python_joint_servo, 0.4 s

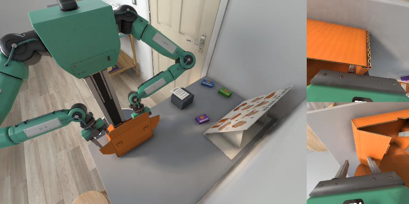R joints 38 50 -78 134 21 -76 82, 425 -151 888, 47 17 -86, -5 99 17, 59. L joints 55 33 -108 119 12 -80 102, 436 91 801, 54 -2 -84, 3 100 -1, 9. Torso joints 728. Base. Camera 848 -106 1557, -56 35 -75, 58 81 -5
right.servo_j([0.670, 0.880, -1.358, 2.331, 0.360, -1.324, 1.432])
right.gripper.move(0.059)
left.servo_j([0.960, 0.570, -1.886, 2.069, 0.206, -1.400, 1.787])
left.gripper.move(0.009)
torso.move(0.728)
base.move(0.000, 0.000, 0.000)

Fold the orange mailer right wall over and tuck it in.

right.servo_j([0.624, 0.709, -1.450, 2.248, 0.087, -1.534, 1.503])
left.servo_j([0.951, 0.567, -1.894, 2.062, 0.175, -1.400, 1.797])
left.gripper.move(0.000)
torso.move(0.727)
